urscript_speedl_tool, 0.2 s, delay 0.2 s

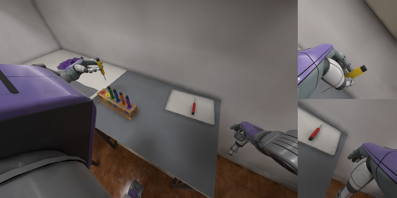R 344 414 144, 0 100 0, 57 0 83, 96, tips 15 -12 123, 21 106 124, 4 106 125, -13 107 122. L -244 260 440, 99 9 8, 7 10 -99, 12, tips 15 -32 125, 24 -59 126, 6 -60 125, -10 -43 56. Base. Head 34 49. Camera 1328, 0 75 66, 100 0 0

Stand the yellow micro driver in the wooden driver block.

speedl(in_tool([0.000, 0.000, 0.000, 0.00, 0.00, 0.00]), a=5) # right
rq_move(0) # right
set_thumb([0.000, 0.000, 0.000]) # right
set_index([0.000, 0.000, 0.000]) # right
set_middle([0.000, 0.000, 0.000]) # right
set_ring([0.000, 0.000, 0.000]) # right
speedl(in_tool([-0.195, 0.001, -0.013, 0.10, 0.03, -0.07]), a=5) # left
rq_move(254) # left
set_thumb([0.000, 0.000, 0.000]) # left
set_index([0.000, 0.000, 0.000]) # left
set_middle([0.000, 0.000, 0.000]) # left
set_ring([0.000, 0.000, 0.000]) # left
set_base([0.000, 0.000, 0.00])
set_head([0.00, 0.00])
